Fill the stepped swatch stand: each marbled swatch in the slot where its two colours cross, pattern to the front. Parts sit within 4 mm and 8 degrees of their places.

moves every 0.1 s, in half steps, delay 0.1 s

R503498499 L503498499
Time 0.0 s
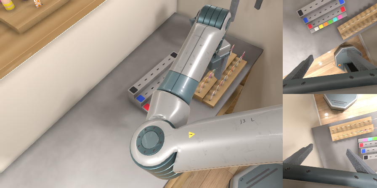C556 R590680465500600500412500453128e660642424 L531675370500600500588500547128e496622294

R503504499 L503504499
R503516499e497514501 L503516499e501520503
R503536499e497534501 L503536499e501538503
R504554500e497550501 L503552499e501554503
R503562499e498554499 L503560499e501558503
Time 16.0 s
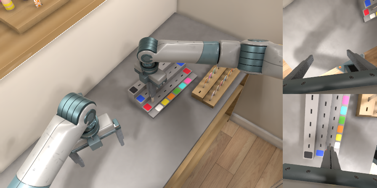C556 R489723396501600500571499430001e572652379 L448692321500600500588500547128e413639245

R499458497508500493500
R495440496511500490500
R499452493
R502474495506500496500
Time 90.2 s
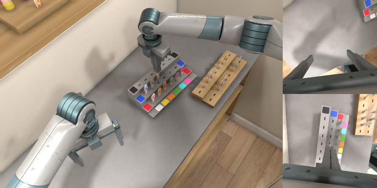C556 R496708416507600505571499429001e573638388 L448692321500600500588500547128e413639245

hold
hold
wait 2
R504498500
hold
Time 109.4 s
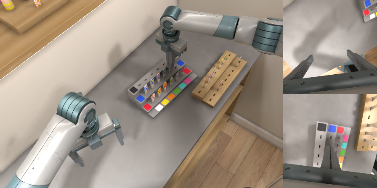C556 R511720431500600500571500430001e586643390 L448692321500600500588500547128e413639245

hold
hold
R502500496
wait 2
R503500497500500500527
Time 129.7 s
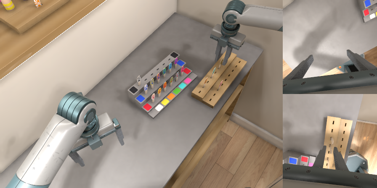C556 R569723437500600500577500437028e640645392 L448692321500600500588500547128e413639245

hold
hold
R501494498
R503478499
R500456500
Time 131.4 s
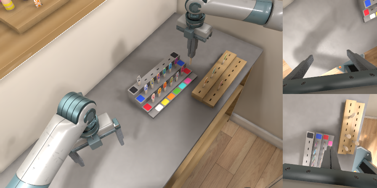C556 R530700428502600501575499434001e608638398 L448692321500600500588500547128e413639245

R379474467505506498500
R379478467505506498500
R378484469
R380490470503504497500
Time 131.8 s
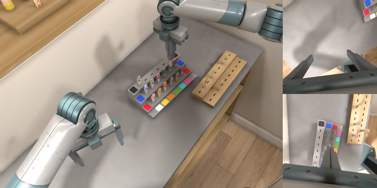C556 R508696423504600504573499431001e587634395 L448692321500600500588500547128e413639245

R388504471503504497500
R400516472
R430530479
R459534488
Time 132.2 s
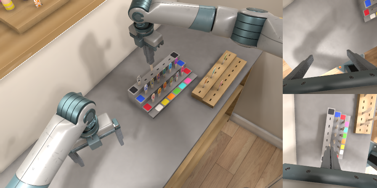C556 R487696418507600505571499430001e564630386 L448692321500600500588500547128e413639245

R486526498
hold
R503502499
R502498496502500501500
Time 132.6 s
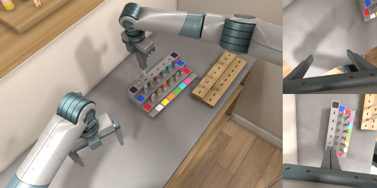C556 R481701417507600505571499430001e557630381 L448692321500600500588500547128e413639245

hold
hold
R505516498
R506536496
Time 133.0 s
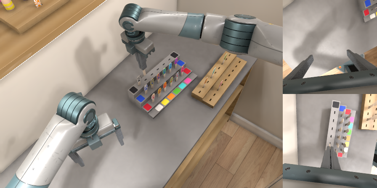C556 R481701416506600506571500430001e557630381 L448692321500600500588500547128e413639245

R506544496
R503538497499500502500
R504528500496500505500
R506524501494500508500
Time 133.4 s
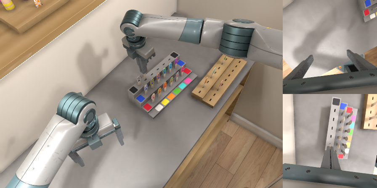C556 R481708416506600506571500430001e556633379 L448692321500600500588500547128e413639245

R508520501491500509500
R508518501491500509500
R505512502
R504506500
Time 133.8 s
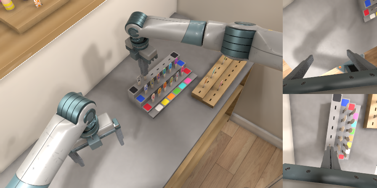C556 R482712417502600501571500430001e558636380 L448692321500600500588500547128e413639245

R503500497499500502500
R503498497
hold
R503498499500500500527
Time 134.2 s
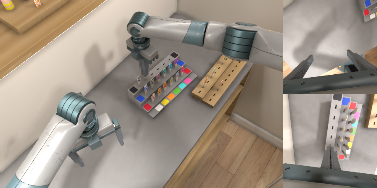C556 R482713417500600500571500430001e559636380 L448692321500600500588500547128e413639245

hold
hold
hold
R505492498
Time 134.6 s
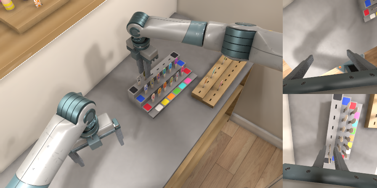C556 R482713417500600500571500430028e559636380 L448692321500600500588500547128e413639245

R505472498
R508452497e509478515
R519444497
R537450495
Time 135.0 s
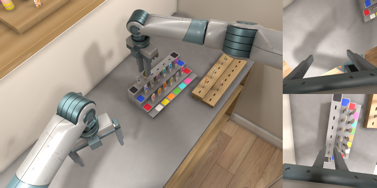C556 R482710417500600500571500430028e560635381 L448692321500600500588500547128e413639245

R570468492497498501500
R601486491497496501500
R625500491500494500500
R636508487500494500500
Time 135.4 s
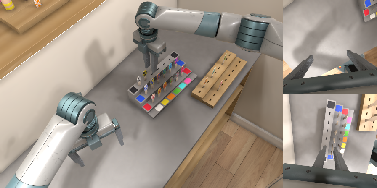C556 R492703416500600500572500430028e573637388 L448692321500600500588500547128e413639245

R638512486498494499500
R638516486498494499500
R638520486498494499500
R638524486498494499500e633516507
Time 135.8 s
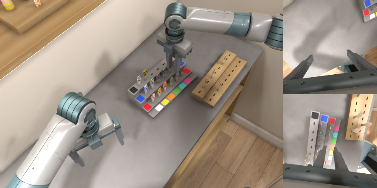C556 R515705414499600501574501433028e598643394 L448692321500600500588500547128e413639245

R633526488498494499500
R621528489498494499500
R596528491
R569528494
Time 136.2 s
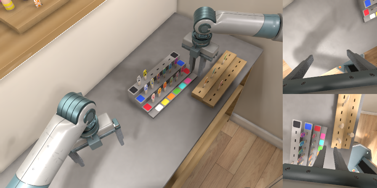C556 R538709412499600501577501436028e622646394 L448692321500600500588500547128e413639245

R537518495
hold
hold
hold
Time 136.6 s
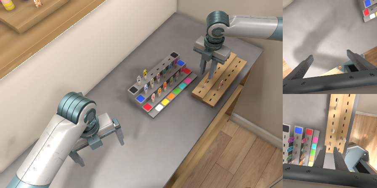C556 R547713411500600500577500436028e631647393 L448692321500600500588500547128e413639245

hold
R503520499
R503542499
R503556499
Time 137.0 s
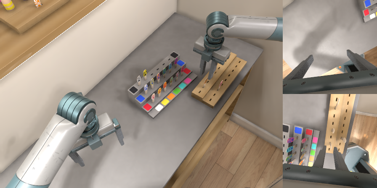C556 R547715411500600500577500436028e630648393 L448692321500600500588500547128e413639245

R503550499
R503530499
R503512499
hold
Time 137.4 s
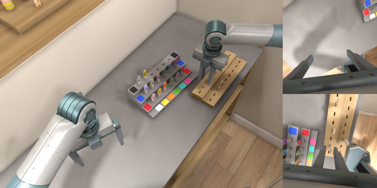C556 R547723411500600500577500436028e630651391 L448692321500600500588500547128e413639245

hold
R503500499500500500472
hold
hold
R501498498
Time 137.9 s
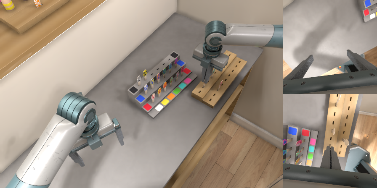C556 R547723411500600500577500436001e630651391 L448692321500600500588500547128e413639245

R501494498
R501476498
R498452499
R488434503
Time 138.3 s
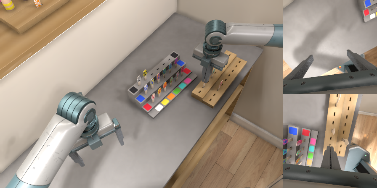C556 R547722411500600500577500436001e630651391 L448692321500600500588500547128e413639245

R470428508
R440430512
R411432517501502498500
R390436520502504496500
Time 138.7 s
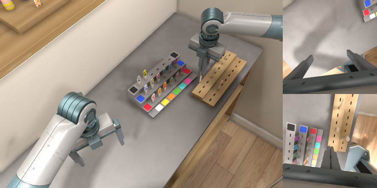C556 R540710413500600500577500436001e626647394 L448692321500600500588500547128e413639245

R380440522504506495500
R377444523506506496500
R377450523506506496500
R375458524506508496500
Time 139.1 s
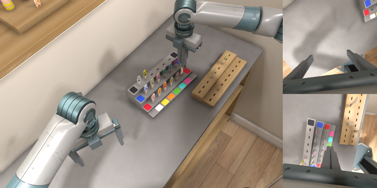C556 R519699417503600501575499434001e603640396 L448692321500600500588500547128e413639245

R375468524506508496500
R379488524508508497500
R393506522507506499500
R425526514
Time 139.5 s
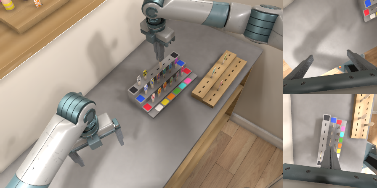C556 R497695421506600504572498430001e577632392 L448692321500600500588500547128e413639245

R458536510504502500500
R485530504
hold
hold
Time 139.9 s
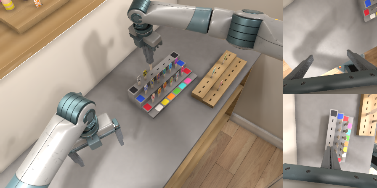C556 R489701423507600505571499429001e563630385 L448692321500600500588500547128e413639245

R503500499
hold
hold
R503518497
